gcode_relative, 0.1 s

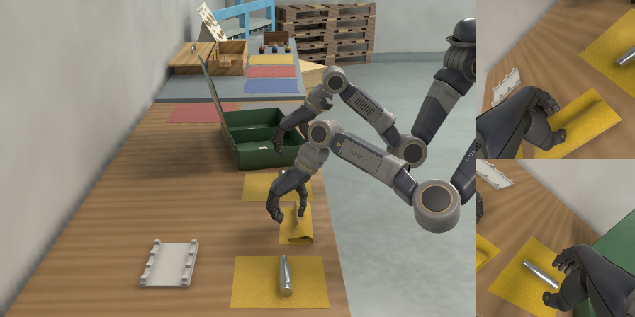R 575 -116 952, -1 0 -100, 100 0 -1, 50, tips 15 14 124, 21 79 126, 4 79 125, -12 80 122, -28 81 109. L 588 116 878, -14 1 -99, -99 6 14, 35, tips 15 -22 124, 21 -72 126, 4 -73 125, -12 -73 122, -28 -75 109. Base. Camera 621 1350 1542, 7 -92 -38, -100 -6 -4

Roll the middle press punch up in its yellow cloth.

T1 G91 G1 X0.0 Y0.0 Z0.0 A0.0 B0.0 C0.0 S50.0
T2 G91 G1 X-0.7 Y-0.4 Z2.0 A0.0 B0.0 C0.0 S36.6
T2 M100 (thumb) 0.6 1.6 0.6
